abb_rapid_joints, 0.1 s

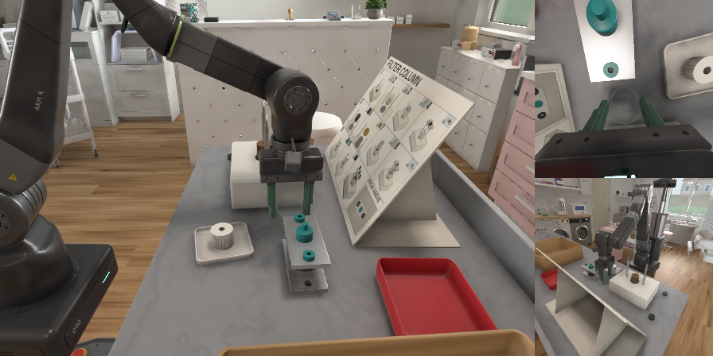R joints -14 36 81 0 63 -81, 571 60 38, 0 0 -100, -100 -9 0, 55. Torso joints 360. Base. Camera 547 -520 413, -3 88 -47, 100 2 -2
MoveAbsJ [-14.0,35.7,81.0,-0.2,63.5,-81.0], vmax, fine, tool0;
g_MoveTo 55.2;
Set_torso [359.7];
Set_base [0.0,0.0,0.0];

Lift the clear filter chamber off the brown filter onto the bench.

MoveAbsJ [-14.0,35.7,81.1,-0.2,63.4,-81.1], vmax, fine, tool0;
g_MoveTo 72.2;
Set_base [-0.2,0.1,0.0];
